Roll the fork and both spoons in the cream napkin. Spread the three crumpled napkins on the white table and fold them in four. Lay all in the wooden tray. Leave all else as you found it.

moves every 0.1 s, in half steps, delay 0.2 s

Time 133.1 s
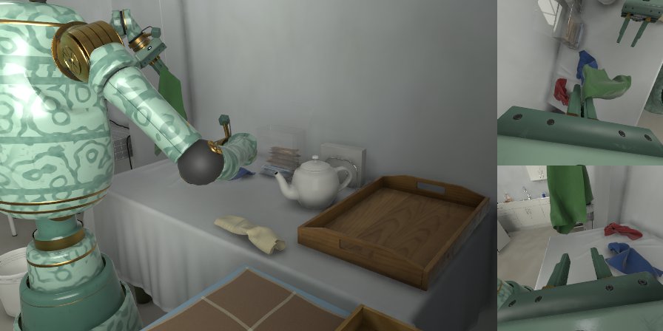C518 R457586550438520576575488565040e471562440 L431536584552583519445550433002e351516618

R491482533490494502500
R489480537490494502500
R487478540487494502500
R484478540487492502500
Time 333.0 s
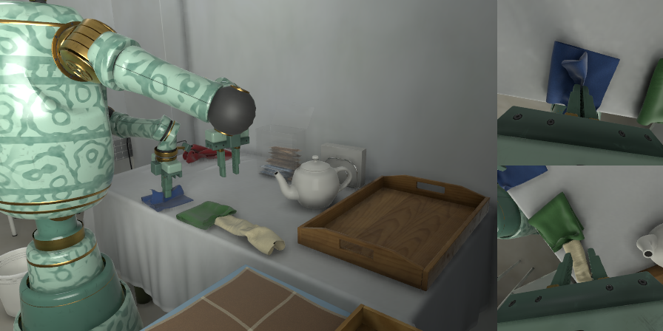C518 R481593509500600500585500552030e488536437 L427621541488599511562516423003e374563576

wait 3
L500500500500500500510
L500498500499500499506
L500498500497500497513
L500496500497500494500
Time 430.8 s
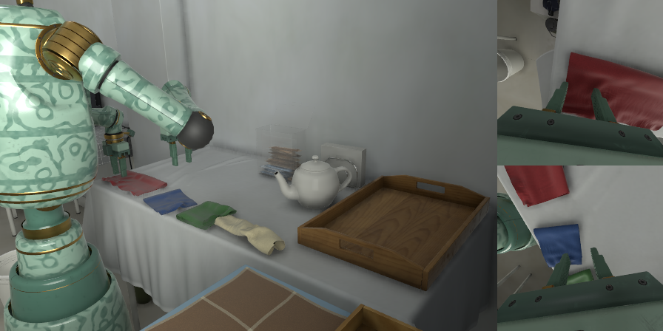C518 R441598554500600500575500566040e462556487 L370624606500600500575500433045e299557617

hold
hold
L500502497499500499495
hold
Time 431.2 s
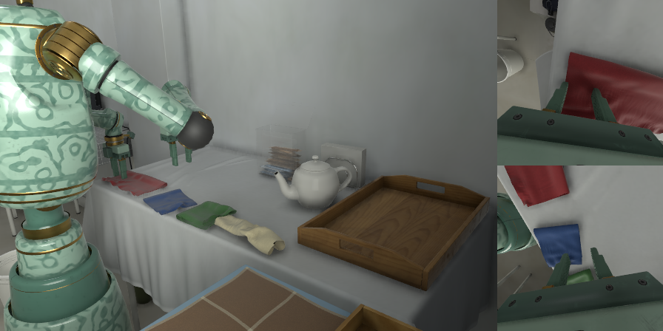C518 R441598554500600500575500566040e462556487 L370626606500600500575500433045e299557617

hold
L499502499500500500500
L499502499500500500496
hold
L500502497
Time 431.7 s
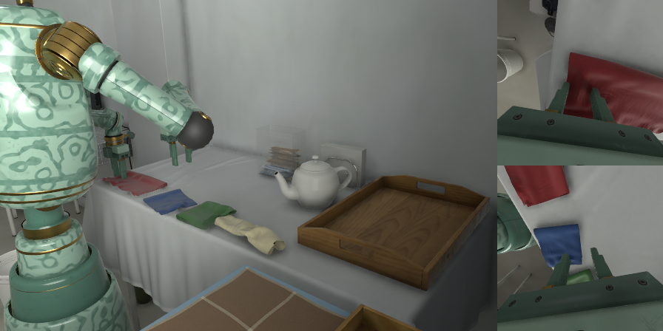C518 R441598554500600500575500566040e462556487 L369626606500600500575500434040e299557617

hold
L500502497500500500495
hold
hold
hold
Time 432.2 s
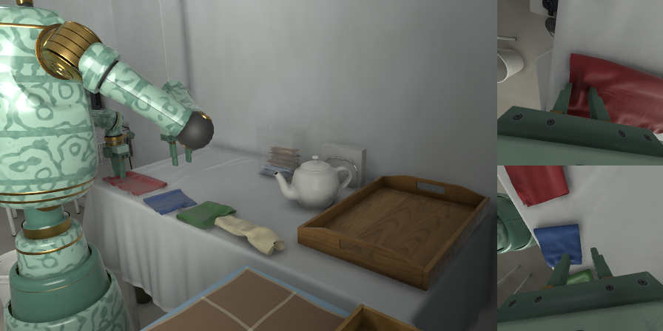C518 R441598554500600500575500566040e462556487 L369626605500600500575500434031e299557617

L500502497499500499496
hold
hold
hold
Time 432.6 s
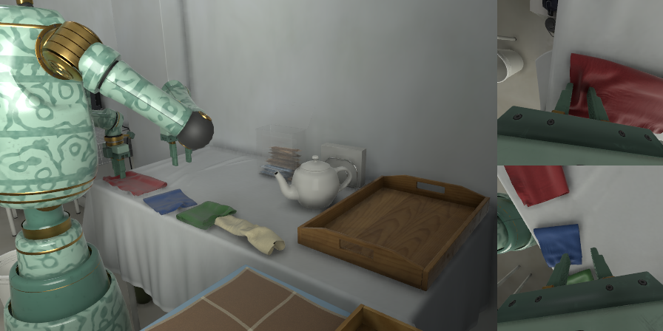C518 R441598554500600500575500566040e462556487 L370626605500600500575500434028e299557617

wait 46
L500502497500500500495
hold
hold
L501502499
L501502499499500499495
hold
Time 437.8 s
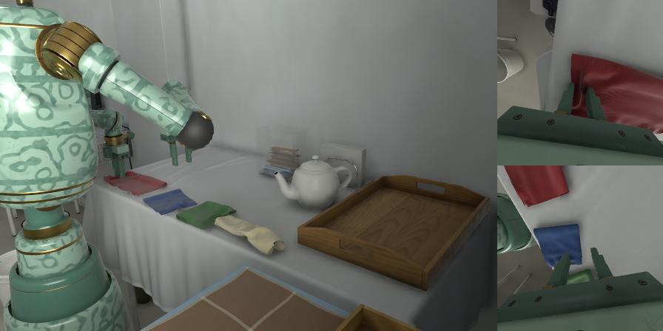C518 R441598554500600500575500566040e462556487 L370626605500600500575500434023e299557617

L500502497
hold
L500502497500500500496
hold
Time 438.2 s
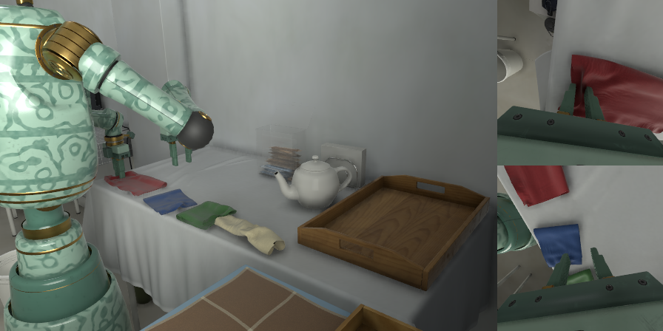C518 R441598554500600500575500566040e462556487 L370626605500600500575500434018e299557617

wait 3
L500498497
hold
L500498500
hold
hold
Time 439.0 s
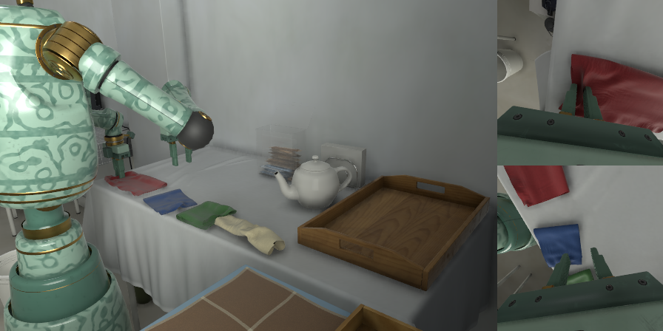C518 R441598554500600500575500566040e462556487 L370626605500600500575500434014e299557617

L500500500500500500497
L500500500500500500496
hold
L499498499500500500497
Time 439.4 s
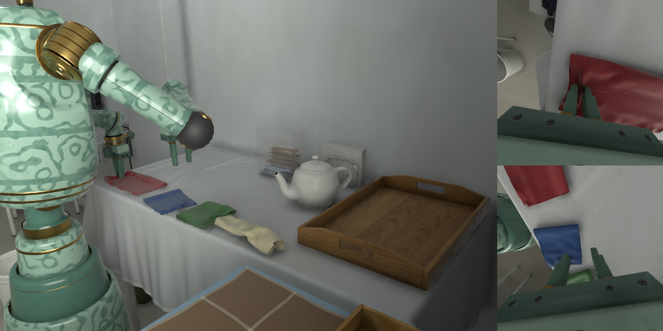C518 R441598554500600500575500566040e462556487 L370626605500600500575500434010e299557617

hold
L499500499500500500497
L500500500
hold
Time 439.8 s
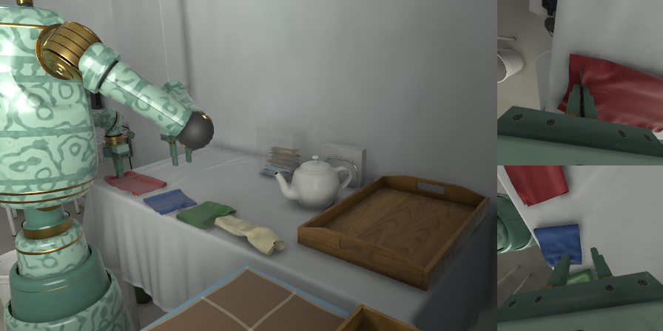C518 R441598554500600500575500566040e462556487 L370625605500600500575500434002e299557617

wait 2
L500496497500500500509
L500490497
L501486499500500500509
L501482499
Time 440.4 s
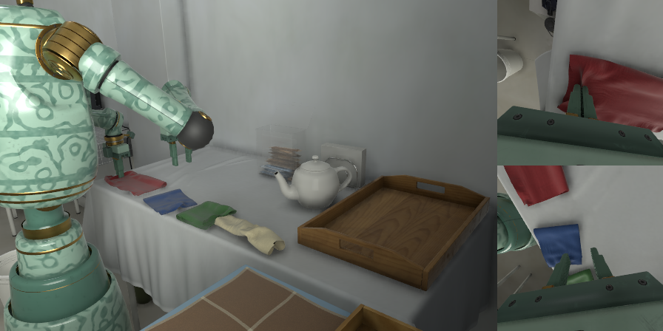C518 R441598554500600500575500566040e462556487 L370625605500600500575500434003e299557617

L507478493
L514474486
L518476481
L518480484
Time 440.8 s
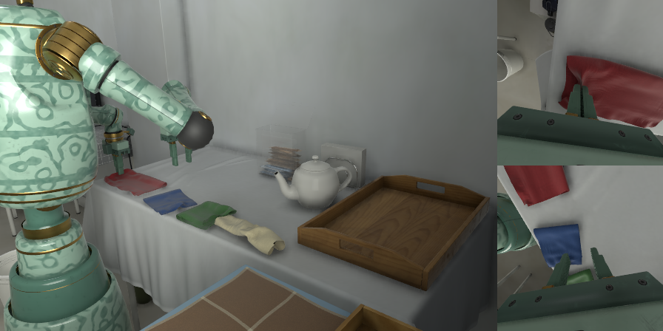C518 R441598554500600500575500566040e462556487 L371621604501600500575500434002e300556618

L510488490
hold
hold
L500500500
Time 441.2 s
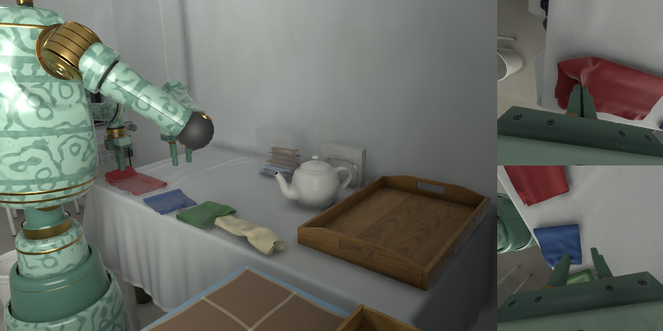C518 R441598554500600500575500566040e462556487 L374618601500600500575500434002e304556618

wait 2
L503504497500500500490
L506510494
L508516491
L510518490
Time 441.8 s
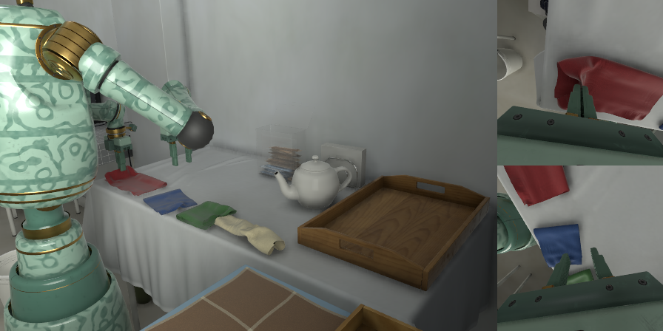C518 R441598554500600500575500566040e462556487 L374618601500600500575500434002e304557618

L507516490
L504512493500500500510
L503506497500500500507
L500502500
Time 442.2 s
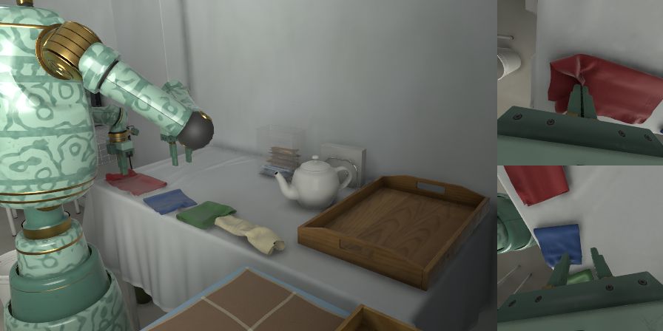C518 R441598554500600500575500566040e462556487 L376621599500600500575500434002e306559617

L499498501500500500507
L497496503500500500513
L496492504
L493486504500500500507
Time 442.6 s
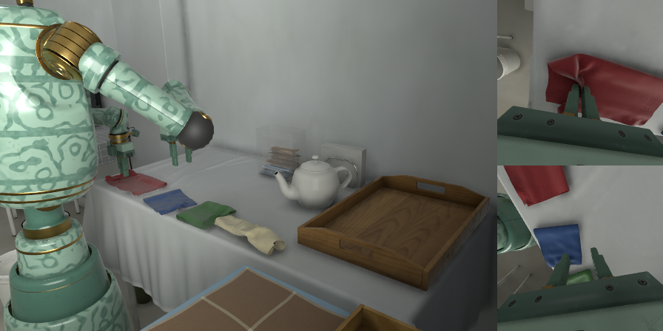C518 R441598554500600500575500566040e462556487 L376622599500600500575500434015e306559616

L493482504
L492484506500500500510e490496502
L489492509
L487498510500500500509
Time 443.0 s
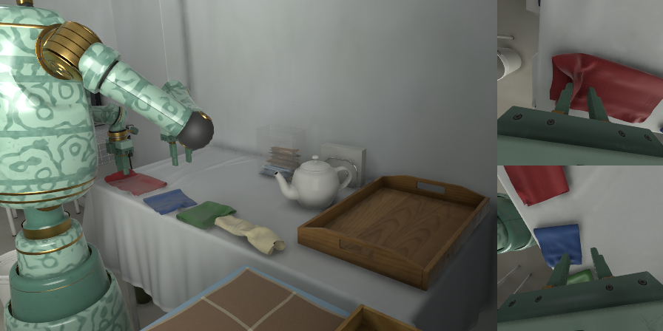C518 R441598554500600500575500566040e462556487 L375620600500600500575500434028e305558617

L489500512499500499500
L489502512498500496509
L490502510
L492502506499500499500
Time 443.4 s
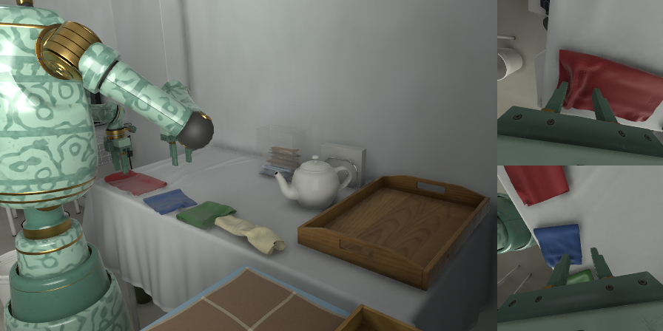C518 R441598554500600500575500566040e462556487 L373619602500600499575499434047e302557618

hold
hold
hold
L499506501500500500497
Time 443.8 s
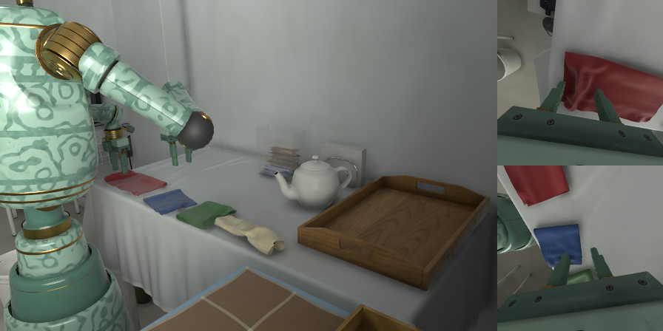C518 R441598554500600500575500566040e462556487 L371620604502600498575497434056e299556618

L497514503500500500494
L496522502
L494524503500500500496
L496522502
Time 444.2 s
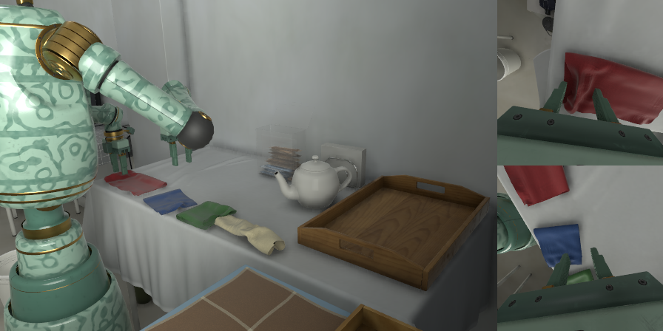C518 R441598554500600500575500566040e462556487 L371622604502600498575497434050e299556617

L497518503
hold
hold
hold
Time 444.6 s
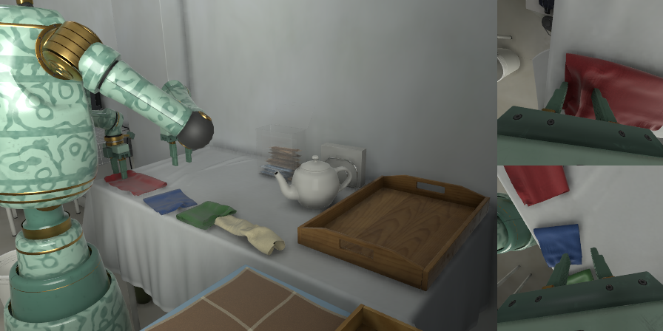C518 R441598554500600500575500566040e462556487 L370626605502600498575497434046e299558616

L500504500500502500495
L500504500500502500490
L501502499499500499500
L501502499499500499496
L503502497
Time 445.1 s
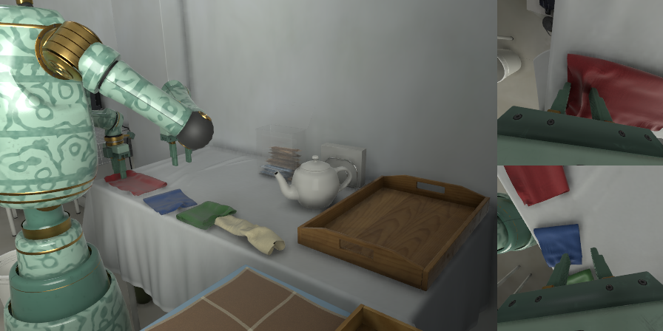C518 R441598554500600500575500566040e462556487 L370626605501600498574498433036e299558616

L501502496499500499495
hold
L501502496497500497495
hold
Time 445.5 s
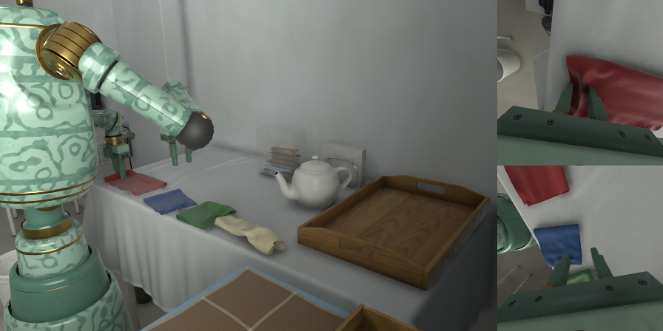C518 R441598554500600500575500566040e462556487 L370626605502600498575497433027e299558616

L503502497499500499495
L503502497499500499500
L503502497499500499495
hold
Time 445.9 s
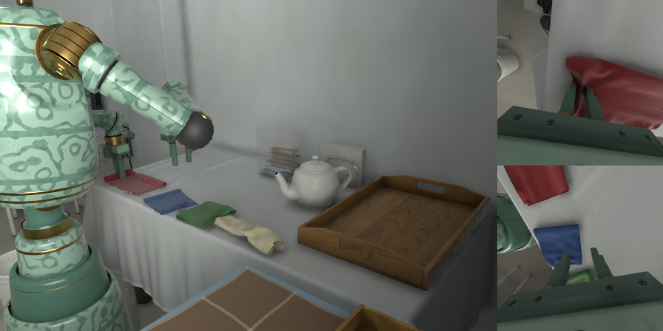C518 R441598554500600500575500566040e462556487 L371626604502600497575496433017e299558616

L500502497499500499500
L501500496
L500498497
hold
L500498500
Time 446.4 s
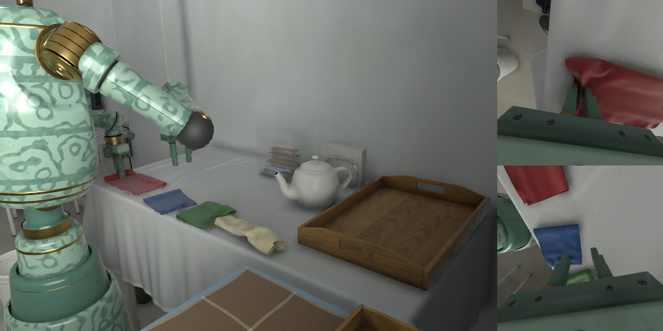C518 R441598554500600500575500566040e462556487 L371626604503600497574495433012e299558616

hold
hold
L500498500500500500497
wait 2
L500500500501500499497
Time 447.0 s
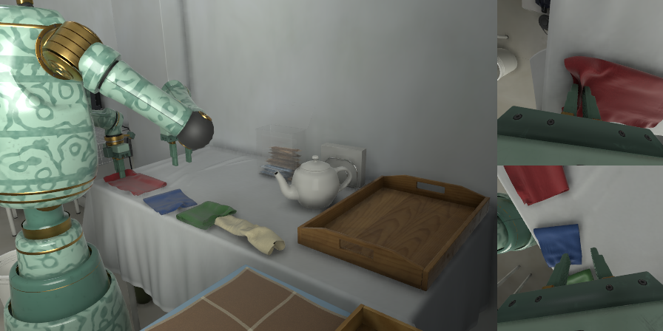C518 R441598554500600500575500566040e462556487 L371625604503600496574495433008e299558616

hold
L499500499500500500500
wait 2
L501494499500500500496
L501490499
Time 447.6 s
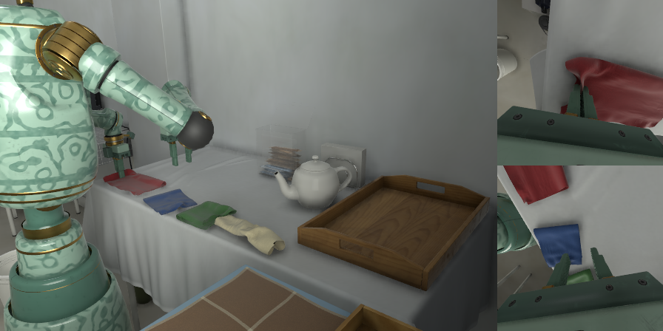C518 R441598554500600500575500566040e462556487 L371626604504600497574495433003e298558616

L501486499501500501500
L501482499503500503509
L501480499
L503478494501500501509
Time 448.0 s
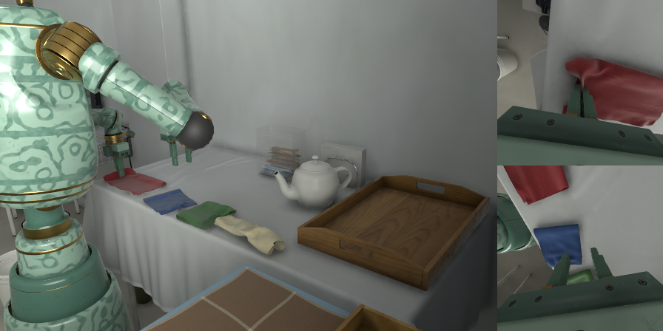C518 R441598554500600500575500566040e462556487 L371624604503600497574495433002e299557616

L504474493503500503500
L508470491
L513472490502500504500
L514474488
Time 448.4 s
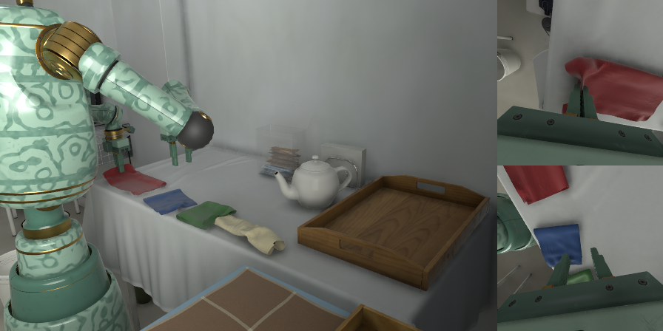C518 R441598554500600500575500566040e462556487 L372619603502600499575498433003e300556618

L515474487503500503500
L517474485504500504500
L519478480504500507500
L524482478506500506500
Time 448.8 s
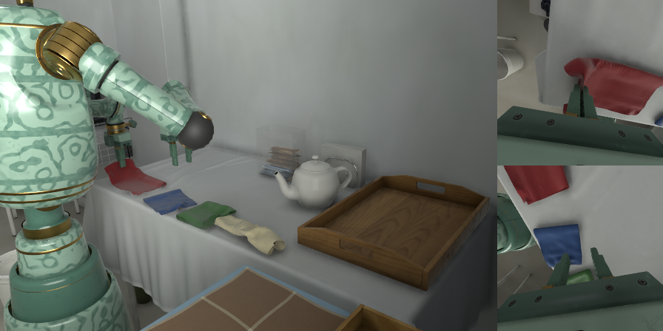C518 R441598554500600500575500566040e462556487 L375613601500600500575500433003e305556619

L525490477506500506500
L526494475504500507500
L528496474506500508500
L526496475507500507500
